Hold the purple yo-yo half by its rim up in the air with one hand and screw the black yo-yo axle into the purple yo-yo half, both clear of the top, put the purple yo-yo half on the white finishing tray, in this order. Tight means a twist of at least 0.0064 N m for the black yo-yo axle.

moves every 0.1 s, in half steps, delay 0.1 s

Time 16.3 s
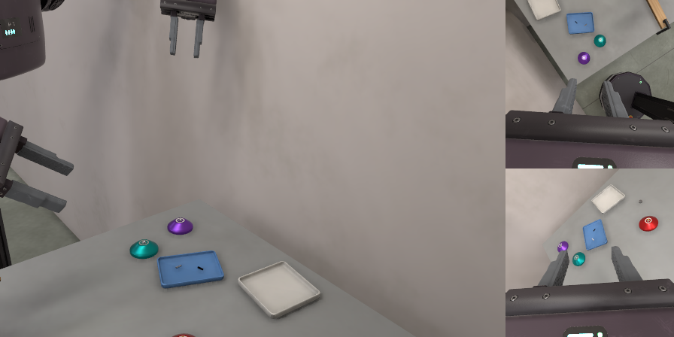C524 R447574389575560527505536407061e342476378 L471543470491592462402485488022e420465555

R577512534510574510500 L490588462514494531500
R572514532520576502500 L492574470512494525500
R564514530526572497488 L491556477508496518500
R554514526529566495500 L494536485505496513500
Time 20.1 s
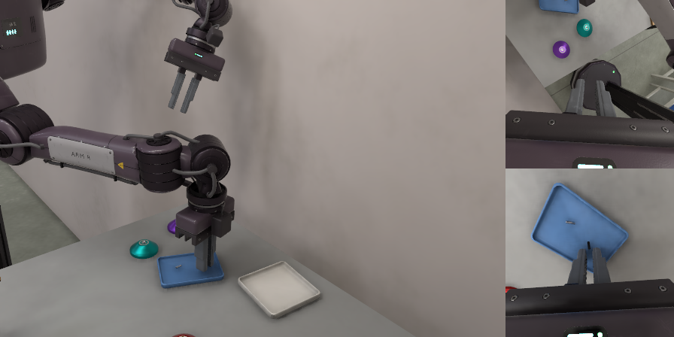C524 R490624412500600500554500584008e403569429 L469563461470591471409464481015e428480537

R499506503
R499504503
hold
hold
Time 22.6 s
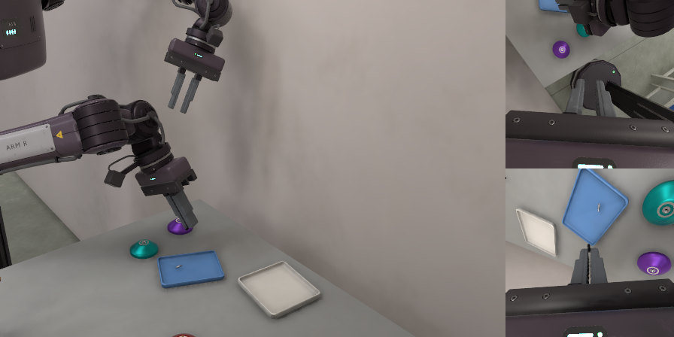C524 R481607425552585492423550539003e374576406 L469563461470591471409463481015e428480536

R476474535449418479500e451434395
R474474536448420477500e457426405
R474474536445422476500e467420415
R475474533444426475500e474422432
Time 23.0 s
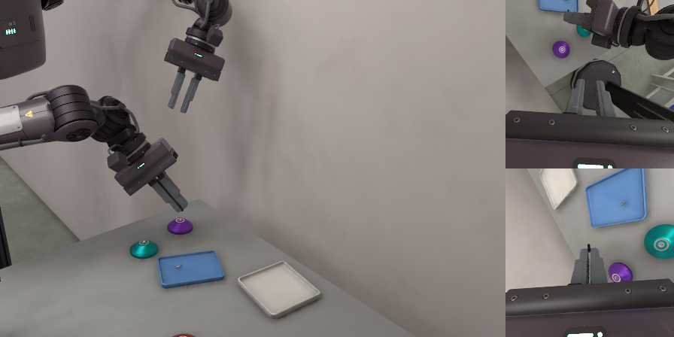C524 R476602433568574498430563466003e365560385 L469564461470591471409463481015e428480537

R475474533443432473500
R473476534445438472500
R475476533446444474500 L498500504
R475478533446450474500 L496506500
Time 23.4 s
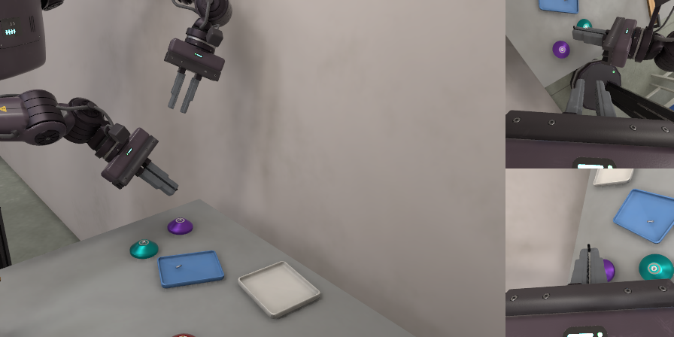C524 R471598439579562506466550420003e361549377 L469563461470591471409463481015e428480537

R475478533447454473500 L492516498
R475480533448456470500 L488530491
R475480533448460470500 L484540488
R478482529453468474500 L482548485
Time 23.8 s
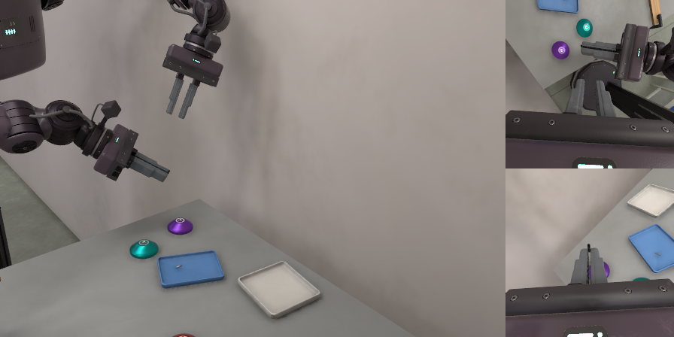C524 R465593447587547515511511401003e359545374 L467569459470591471409463481015e429483535

R480484525459474477500 L480550486
R486488520471482482500 L480550486
R489492513481488488500 L483544487
R493496508490494494500 L488532491
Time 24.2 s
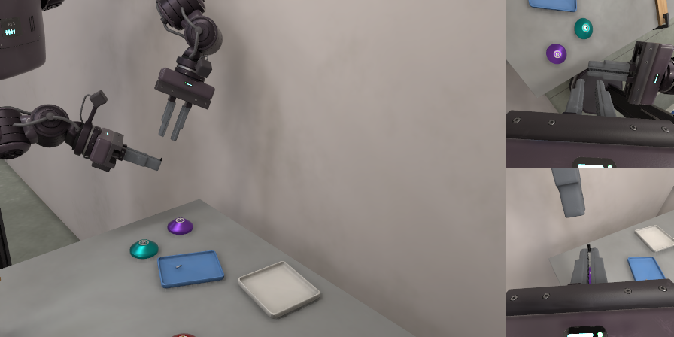C524 R461590452591538519527482405003e358546375 L464580455470591471409463481015e431489533

L491522496
hold
L497502502
hold
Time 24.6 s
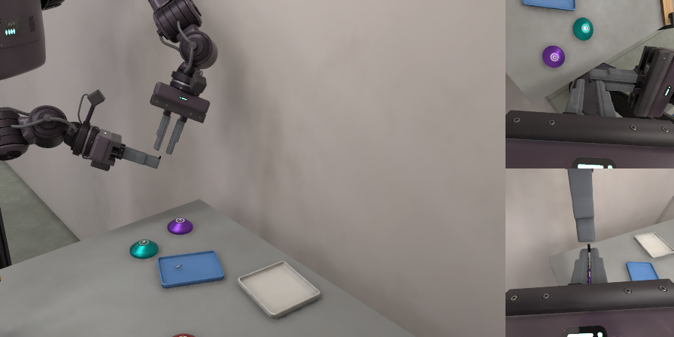C524 R461590452591537519528479406003e358546375 L463584454470591471409463480015e431491532

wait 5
L497500502
L496504500
L495508499499500503500
L495508499
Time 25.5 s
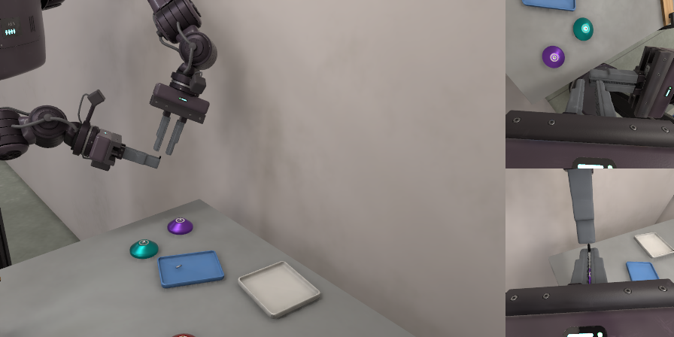C524 R461590452591537519528479406003e358546375 L462585454470591471409463480015e431492531

L495508499
L496506498
L496504500
L497502502
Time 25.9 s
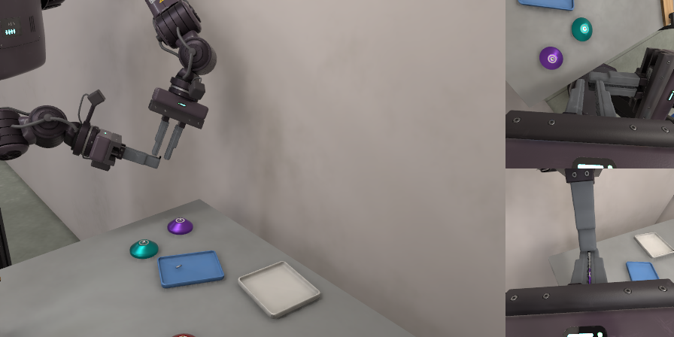C524 R461590452591537519528479406003e358546375 L462587453469590471409462481015e431493531

hold
hold
L497500502500500500485
hold
hold
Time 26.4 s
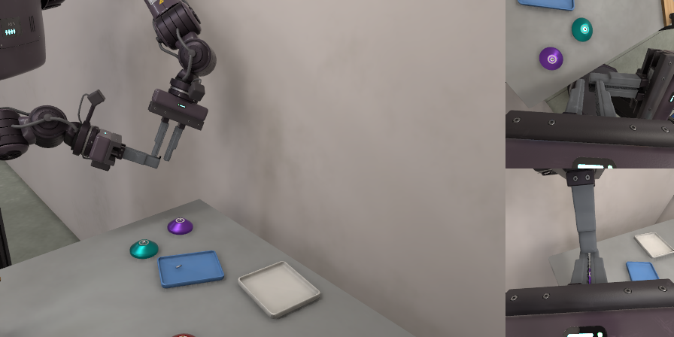C524 R461590452591537519528479406003e358546375 L461587453469590471409462480015e431494530

hold
hold
hold
hold
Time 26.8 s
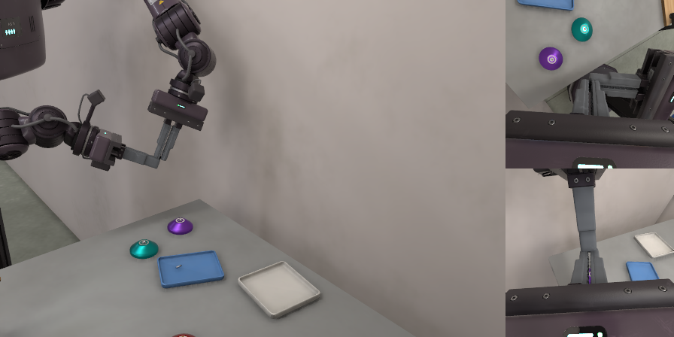C524 R461590452591537519528479406003e358546375 L461588453469590471409462480003e431493530

hold
R499500503500500500510
hold
hold
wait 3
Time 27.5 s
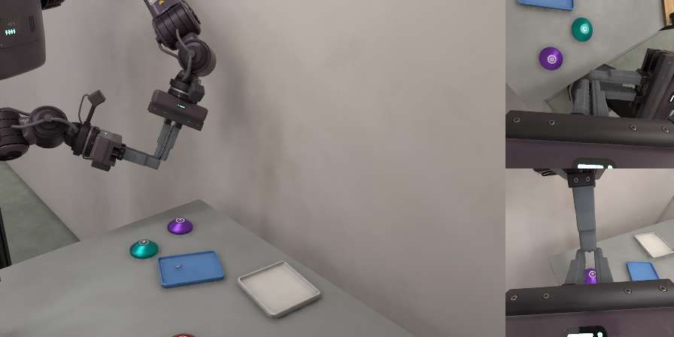C524 R461590452591537519528479406013e358546375 L461588453469590471409462480003e431493530

R494500501500500500503 L500494504
R491504501 L501488506
R491514496501502502540 L502480508500494500500
R494524494504508502540 L505472509504486502500
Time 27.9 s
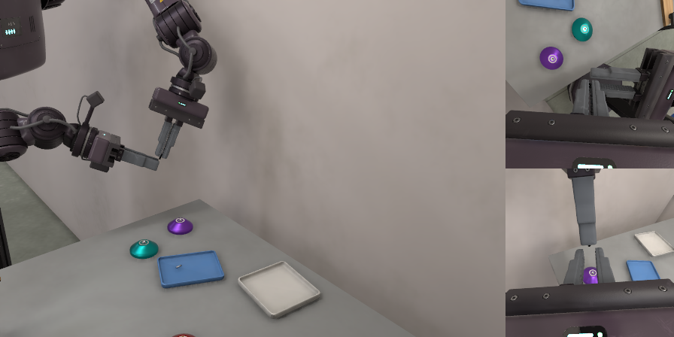C524 R460592451591537519528480406030e357546375 L462585453469590470410462479003e431492532

R501540495509516504540 L508462509508472509500
R512560493514524508536 L507454508511454515500
R521572492516530512500 L506452506515436522500
R528576496519534512500 L504450502518424527500
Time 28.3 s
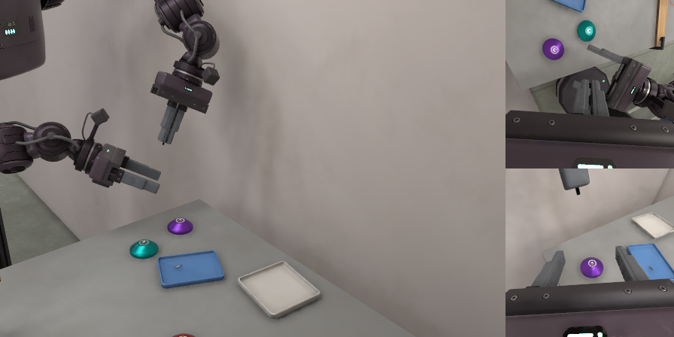C524 R463604449591541508513491401080e358558382 L464576454470589467427456447003e432490535

R524566498515528510500 L502450499521418529500
R515548498510520506500 L501450497521414532500
R506528499506512503500 L501452497520414535500
R501512502 L500452500520416535500
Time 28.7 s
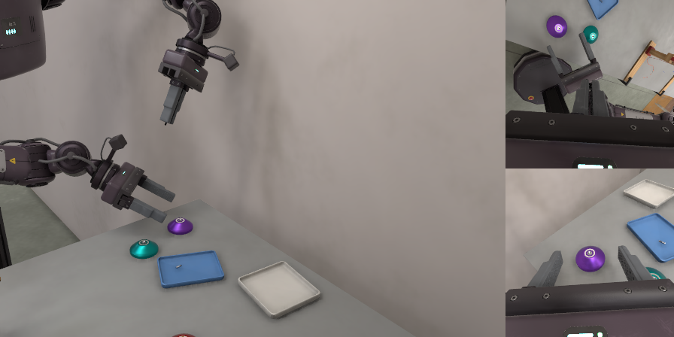C524 R467616449589546497497500400080e360567390 L465565454471588462486456411003e433491539

L503452501519420533500
L500460500515430530500
L500470500512446525500
L501478502510464517500
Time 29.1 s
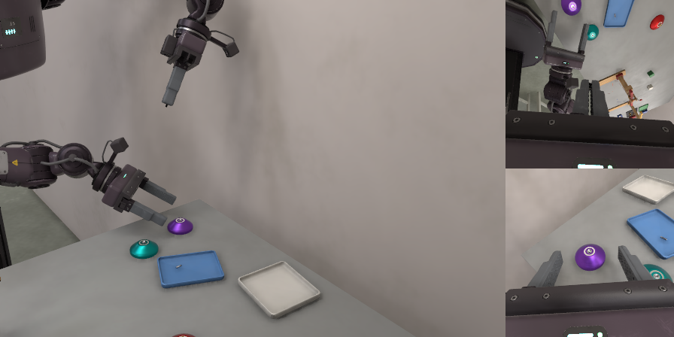C524 R467616449589546497496500400080e360567391 L466557453472586457543471414003e434492541

L497486502505480509500
hold
hold
hold
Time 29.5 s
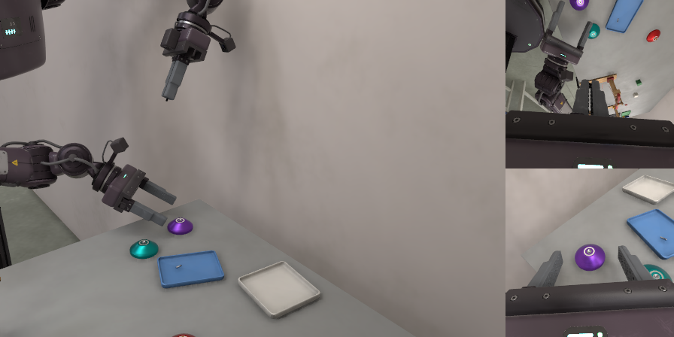C524 R467616449589546497496500400080e360567391 L466555453473586457551475418003e434492541

R505504501500500500494
R513512502500500500489 L498498501500500500500
R522520501
R525526504500500500488
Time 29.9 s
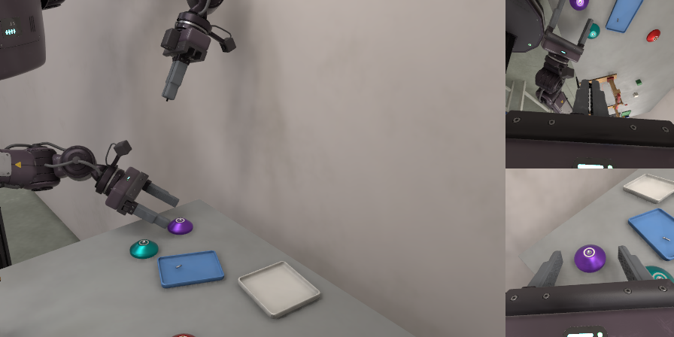C524 R470619449589546497496500400069e362569392 L466555453473586457551475418003e434492541

R521522504
R514518504
R508512502
R503506501
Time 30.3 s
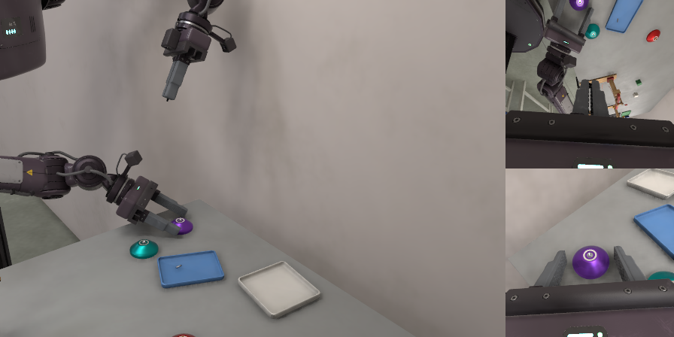C524 R474624449589546497496500400068e364571395 L466555453473586457551475418003e434492541

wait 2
R499498503500500500460
R498498501500500500460
R498498501500500500460
hold
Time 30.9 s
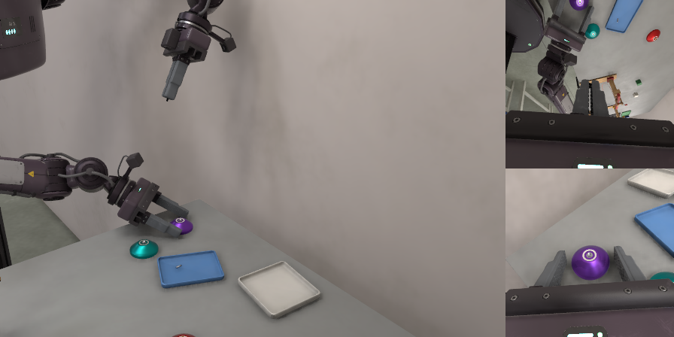C524 R474624449589546497496500400060e364571395 L466555453473586457551475418003e434492541

R497498502500500500460
R498498504500500500490
R499498503500502500490
R498498501500500500490
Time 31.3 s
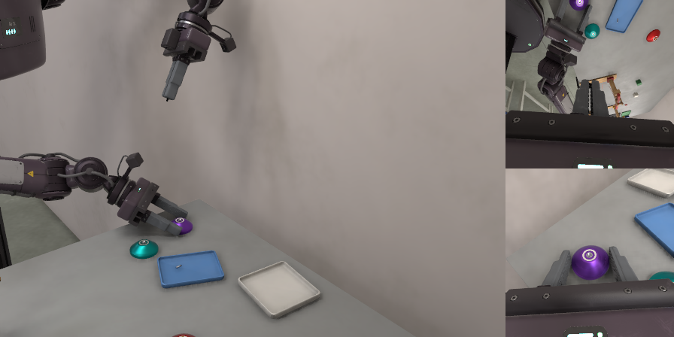C524 R474624449588547496496500400054e364571395 L466555453473586457551475418003e434492541

hold
hold
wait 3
R499490503
R498480501497500499500
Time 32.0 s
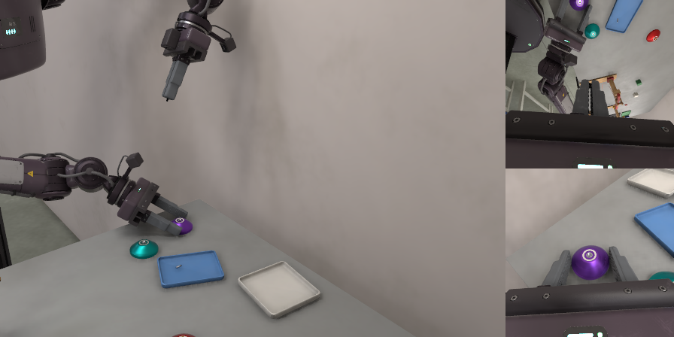C524 R474624449588547497496501400054e364570395 L466555453473586457551475418003e434492541

R496462500497498502500
R492448498494494506500
R486436492490490510500
R480432489486484515500
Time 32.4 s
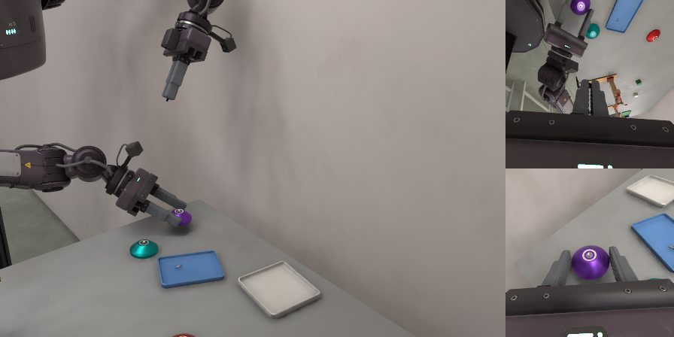C524 R473615448587549498499497400054e363565389 L466555453473586457551475418003e434492541

R474432487481478520500
R471438486480476521500
R471444486481476520500 L494504501500498500500
R473450485483476519500 L491512496501498502500
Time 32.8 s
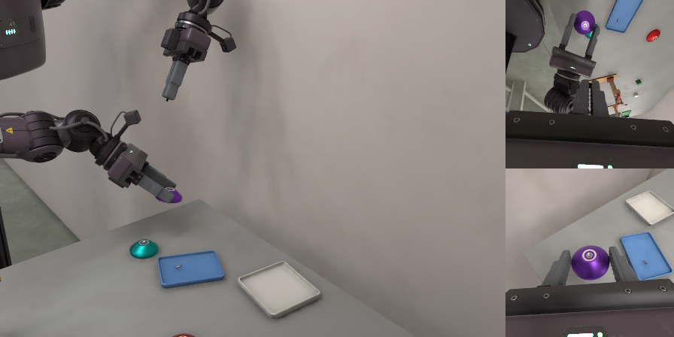C524 R468601445579561504517484403054e362552378 L466555453473586457551475418003e434492541

R473450485483474519500 L488522491499496503500
R470450485484474521500 L485530486502494503500
R472452484484474521500 L483534482502492503500
R474456483485476518500 L482536480501492502500
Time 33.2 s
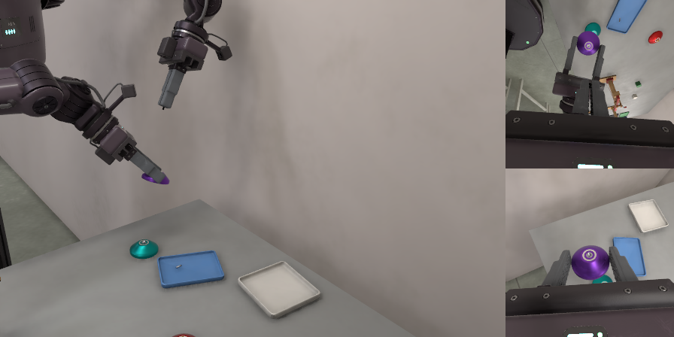C524 R462590441569572510538476411054e365544375 L464561450472586457555477419003e435496539

R478464490490482515500 L482534480501492502500
R484474493494488510500 L483532482502494503500
R492486498 L487524489501494502500
R497494502499498503500 L490516494
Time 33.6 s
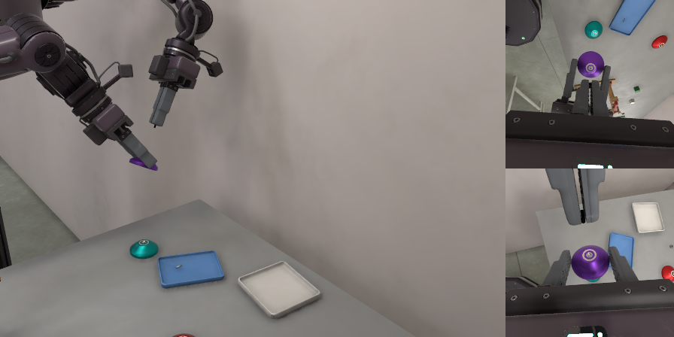C524 R459583438561578513551474418054e368541374 L461569445472586456560480422003e435501538

R498498504
L497500502
hold
hold
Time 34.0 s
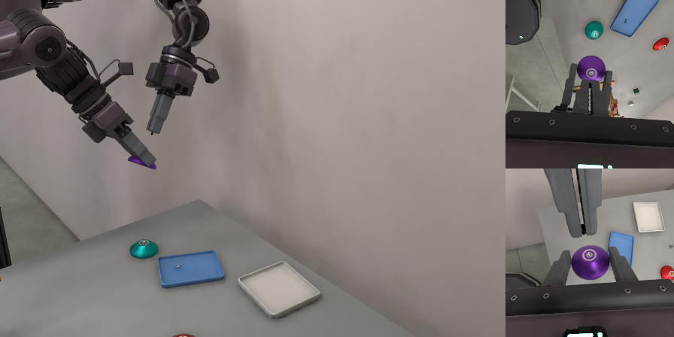C524 R458583439560579513551474418054e369542374 L460570444473586456560479423003e435502538

L495504499
L494512494
L492520491
L491524489
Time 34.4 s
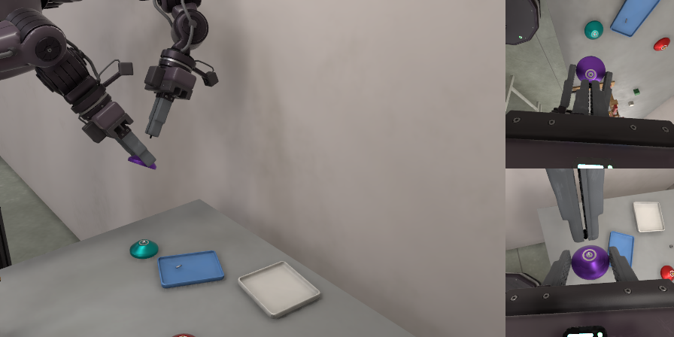C524 R458583438560579513551474418054e369542374 L460573442473586456560479423003e435504536

L491524489
L492522491
L493514495
L495508499
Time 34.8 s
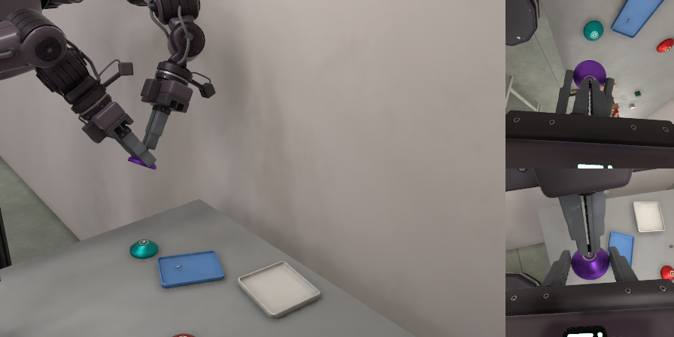C524 R458583438560579513551474418054e369542374 L459578440473586456560479423003e435506534

L496504500
L496504500
L496502500
L496500500
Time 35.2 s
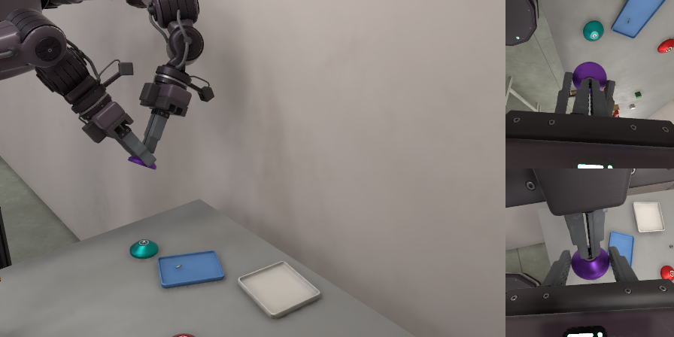C524 R458583438560579513551474418054e369542374 L458579439473586456560479423003e435507533

hold
L497498502500500500500
hold
hold
L497498502489538481500
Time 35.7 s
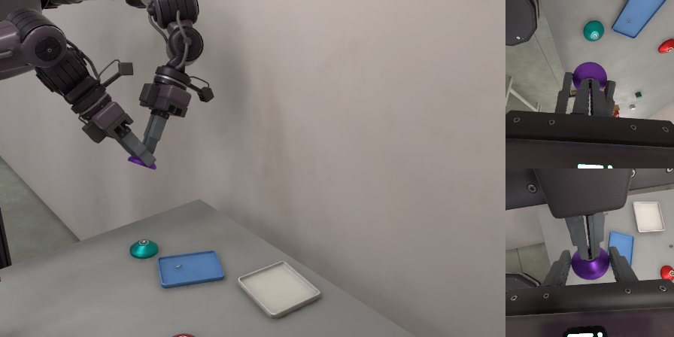C524 R458583438560579513551474418054e369542374 L458579439473586456560480423003e435507533

L497500502476574463500
L497500502472588456500
L498498504472588456500
L498498504472588456500e493466495
